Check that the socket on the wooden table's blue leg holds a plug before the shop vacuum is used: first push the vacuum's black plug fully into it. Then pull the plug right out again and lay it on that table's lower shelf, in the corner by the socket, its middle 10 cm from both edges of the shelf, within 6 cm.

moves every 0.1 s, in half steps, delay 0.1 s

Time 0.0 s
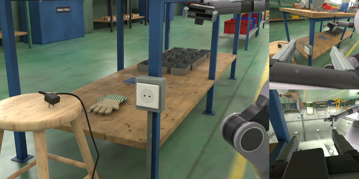C517 R557516528474506404596513475094e636501553 L562501412465508593593510534094e648522360

hold
R500504500 L500504500
R500512500e500512500 L500512500e500512500
R500524500e500526500 L500524500e500526500
R500536500e500538500 L500534500e498538499
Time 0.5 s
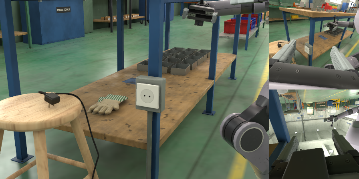C517 R557517528474506404596513475094e636501553 L562502412465508593593510534094e648523360

R500544500e500542500 L500544500e500542500
R500554500e498546499 L500554500e504544501
R500554500e498546499 L500554500e503544503
R500548500e498546499 L500548500e502544501
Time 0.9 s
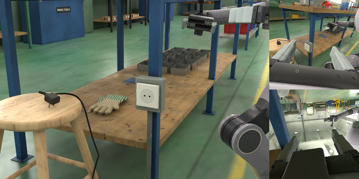C517 R557526528474506404596513475094e636510553 L562511412465508593593510534094e648531360

R500542500e500544500 L500544500e500544500
R500542500e500544500 L500544500e500544500
R500540500e500542500 L500540500e498544499
R500542500e500544500 L500542500e498544499
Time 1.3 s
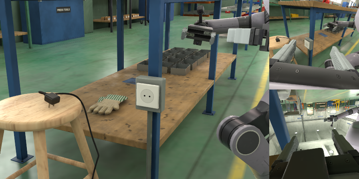C517 R557536528474506404596513475094e636519553 L562521412465508593593510534094e649540360

R500544500e500544500 L500544500e500544500
R500544500e500544500 L500544500e500544500
R500544500e500544500 L500542500e500544500
R500544500e500544500 L500544500e500544500
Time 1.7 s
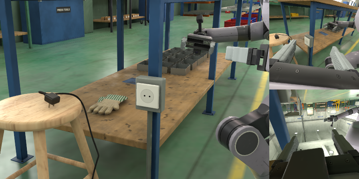C517 R557546528474506404596513475094e636529553 L562531412465508593593510534094e649549360

R500544500e500544500 L500544500e500544500
R500542500e500542500 L500544500e500544500
R500540500e500542500 L500540500e498542499
R500540500e500542500 L500540500e498542499
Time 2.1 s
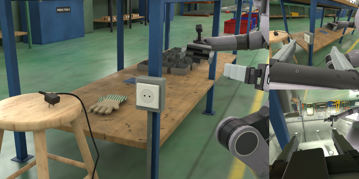C517 R557555528474506404596513475094e636538553 L562540412465508593593510534094e649559360

R500538500e502540501 L500536500e497542497
R500528500e503536503 L500528500e495538496
R500514500 L500514500e497522497
hold
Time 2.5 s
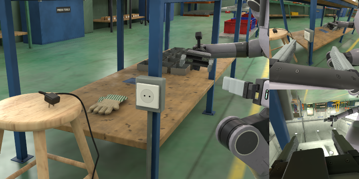C517 R557562528474506404596513475094e636546553 L562546412465508593593510534094e648567360

hold
hold
hold
hold
Re497512490
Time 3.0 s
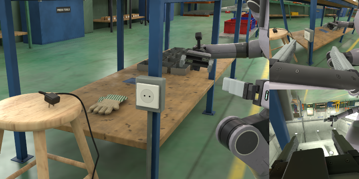C517 R557562528474506404596513475094e636547553 L562547412465508593593510534094e648568360

Re493530474
Re487542461
R500500500e482544457
R499500497500502496500e484534462
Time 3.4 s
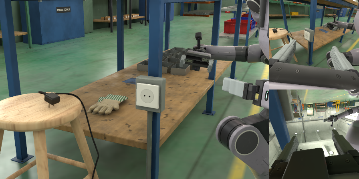C517 R557562528474506404596513475094e635552548 L562547412465508593593510534094e648568360

R496502488495504485500e500512483
R494502476489506472500
R492502469484510462500
R490502464483512455500
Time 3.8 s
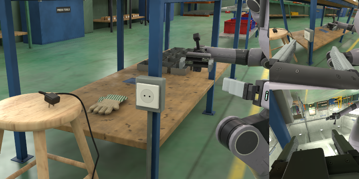C517 R556562524472505404596498472094e634555544 L562547412465508593593510534094e648568360

R488504457479514447500
R486502452477516442500
R485502449474518439500
R482502451472518438500
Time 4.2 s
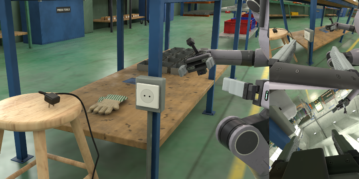C517 R553563515464503407584458466094e639554541 L562547412465508593593510534094e648568360

R480502450469516439500
R478500451469516441500
R477500453469518441500
R476502455469518441500
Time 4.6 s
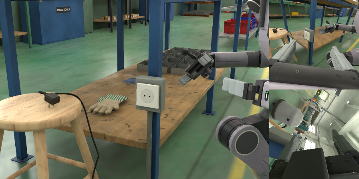C517 R549563505454501411553420471094e643553539 L562547412465508593593510534094e648568360

R474502454469518441500
R472502455466518442500
R471502457463518445500
R471502459462520447500
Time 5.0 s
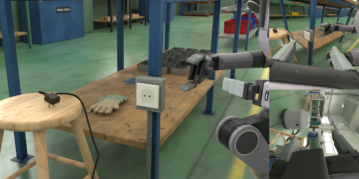C517 R543563495444502417512401489094e645551538 L562547412465508593593510534094e648568360

R470498461460520447500
R467496462460520448500e485496522
R463494463457522450500e475498531
R460494464456522452500e466500534
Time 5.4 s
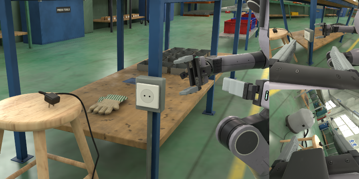C517 R536563487433503425475405518094e644551541 L562547412465508593593510534094e648568360

R458490463453522455500e452502542
R454486463452524456500e424498559
R448486463452524456500
R441486463453524455500
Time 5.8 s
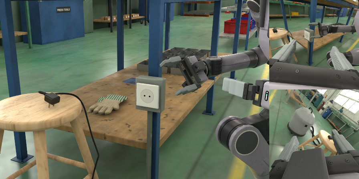C517 R527561479423503436453429553094e633552550 L562547412465508593593510534094e648568360

R432492466456526453500
R420498468458530452500
R405506473464536454500
R394508475470540455500
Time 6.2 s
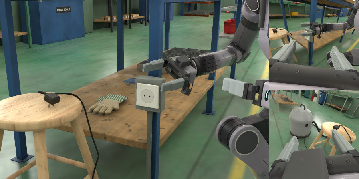C517 R512560472414512450449468580094e605552558 L562547412465509593593510534094e648568360

R383510482474544456500e389544409
R377508486478548457500e393540387
R374510489481552461500e401532367
R375512492483556466500e406520352
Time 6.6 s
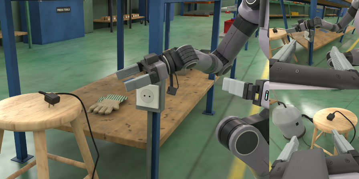C517 R487562468409533476473496596094e582561541 L562547412465509593593510534094e648568360

R380516500488562476500e417500351
R390518508493564485500
R405520514498560495500
R425520517501552503500
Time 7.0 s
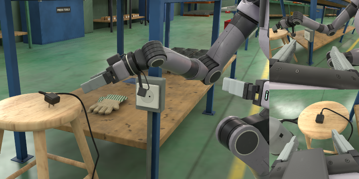C517 R466564468411545507510505599094e564562511 L562547412465509593593510534094e648568360

R444520519502542507500
R461516518499530508500
R481512512500516506500
R494506504
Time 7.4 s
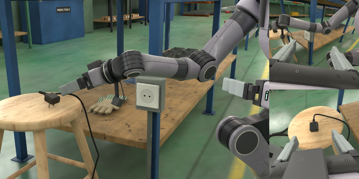C517 R452568471417543535541507591094e555555496 L562547412465509593593510534094e648568360

hold
hold
hold
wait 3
R476512508506502502470
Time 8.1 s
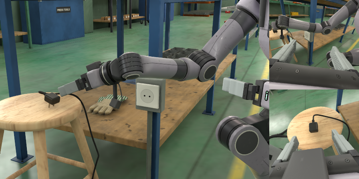C517 R452568472416542536542507591094e555555495 L562547412465508593593510534094e648568360

R450522513509504504500
R441526516509504504500
R447522516506504502500
R456520515
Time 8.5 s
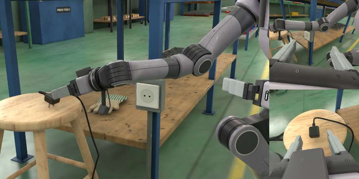C517 R444572474417538540544503590070e550549492 L562547412465508593593510534094e648568360

R463516514
R470514512
R475510510
R485506505
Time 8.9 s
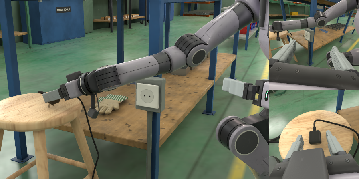C517 R435576478417538541545502589064e544540488 L562547412465508593593510534094e648568360

hold
hold
R500500500500500500460
R500500500501500498460
R500500500500500500460
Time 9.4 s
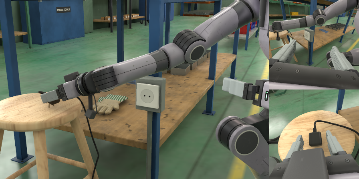C517 R434577478417538541545502589064e542537486 L562547412465508593593510534094e648568360

R500500500500500500500
R499502502502500501460
R500502500500500500490
R500502500500500500490
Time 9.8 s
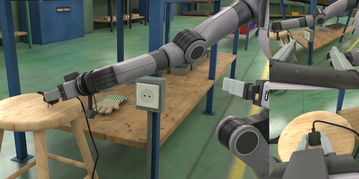C517 R434576478417537541545501589035e542536486 L562547412465508593593510534094e648568360

R502502501500500500490
hold
hold
hold
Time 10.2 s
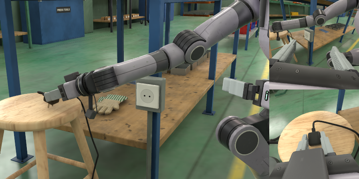C517 R434576478417537541545502589035e542537486 L562547412465508593593510534094e648568360

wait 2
R500498500 L500496500
R500488500e499488502 L500486500e500488500
R498472499e499470502 L500472500e499472502
R498452499e500462504 L500458500e498460499
R500444500e504466508 L500448500e497456497
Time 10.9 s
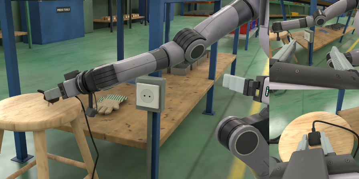C517 R434574478417537541545501589035e542535486 L562544412465508593593510534094e648565360

R500450500e502464505 L500450500e497456497
R500456500e501460503 L500458500e500458500
R498458499e500458500 L498460499e500458500
R500456500e500460500 L500460500e500458500
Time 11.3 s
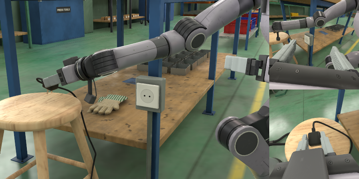C517 R434564478417538541545502589035e542527487 L562534412465509593593510534094e647557359

R500458500e500460500 L500460500e500458500
R500458500e502460501 L500458500e501458503
R500458500e500458500 L500458500e499458502
R501456498e500458500 L500458500e500458500
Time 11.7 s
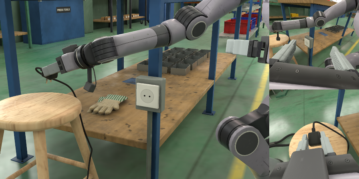C517 R434555479417537541545502589035e543518487 L562525412465509593593510534094e647548359

R500458500e500458500 L500460500e502458501
R498464499e499454497 L500466500e503458503
R498476499e498456493 L500478500e505464504
Re500476496 Le505482504
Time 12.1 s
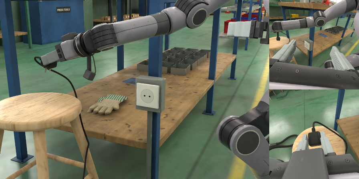C517 R434547478417537541545502589035e542509487 L562517412465508593593510534094e648539359

L500498500
hold
hold
hold
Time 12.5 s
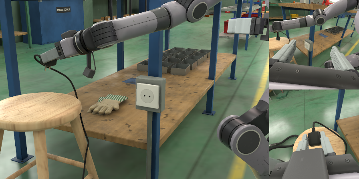C517 R434546478417538541545502589035e542506486 L562516412465508593593510534094e648537360

R526512499511496487500
R554528499523494472500
R570542501531492458500
R568544500533492451500
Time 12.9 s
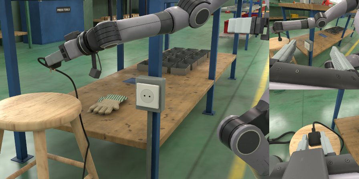C517 R439548478420542542543491590035e545512489 L562516412465508593593510534094e648537360

R568548500536492445500
R566548499534492442500
R566548499531488439500
R566546501528486438500
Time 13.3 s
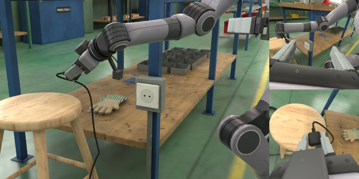C517 R453558478436558550527456586035e549516488 L562516412465508593593510534094e648537360

R570546503523482438500
R570544503519480439500
R570544503517478438500
R571542503515476437500
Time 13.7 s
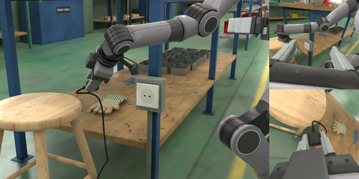C517 R467567478458573554492438578035e551517487 L562516412465508593593510534094e648537360

R573540504511472438500
R573540506506470438500
R570536507505470440500
R569534509504470439500
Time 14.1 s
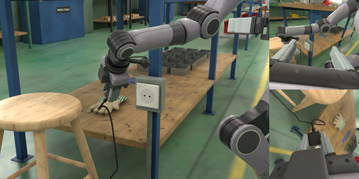C517 R482576479482582554451445567035e552519487 L562516412465508593593510534094e648537360

R570530513501468441500
R566526516500470442500
R558520522501474445500
R548512525502480449500
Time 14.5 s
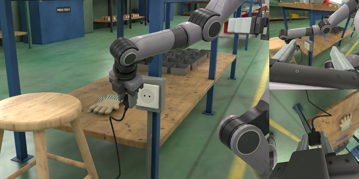C517 R496583481505584554419472552035e554521488 L562516412465508593593510534094e648537360

R535504526503488458500
R524500526506494468500
R513498516505498481500
R506498507
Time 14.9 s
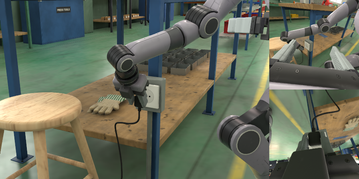C517 R504584486523579557410496543035e551517487 L562516412465508593593510534094e648537360

hold
hold
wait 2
R498498499
hold
